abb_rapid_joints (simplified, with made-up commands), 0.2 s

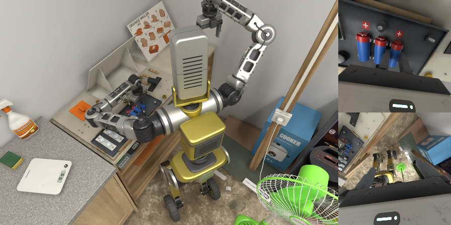R joints 164 43 -122 89 -39 116 -137, 315 -250 439, 0 0 -100, 0 -100 0, 110. L joints 74 41 -78 111 -101 95 99, 404 142 43, 1 0 -100, 51 -86 1, 25. Torso joints 377. Base. Camera -504 320 1088, 58 -23 -78, -43 -90 -6
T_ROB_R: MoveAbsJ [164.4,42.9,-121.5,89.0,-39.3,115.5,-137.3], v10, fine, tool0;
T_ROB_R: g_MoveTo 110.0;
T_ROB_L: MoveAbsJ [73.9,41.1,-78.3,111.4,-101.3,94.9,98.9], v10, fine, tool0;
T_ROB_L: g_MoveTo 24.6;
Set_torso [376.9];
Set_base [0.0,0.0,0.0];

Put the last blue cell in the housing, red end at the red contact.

T_ROB_R: MoveAbsJ [164.2,42.8,-121.5,88.7,-39.4,115.5,-137.4], v10, fine, tool0;
T_ROB_L: MoveAbsJ [73.1,41.1,-78.8,111.1,-102.0,94.2,98.7], v30, fine, tool0;
T_ROB_L: g_MoveTo 0.0;
Set_base [0.0,-0.1,0.0];
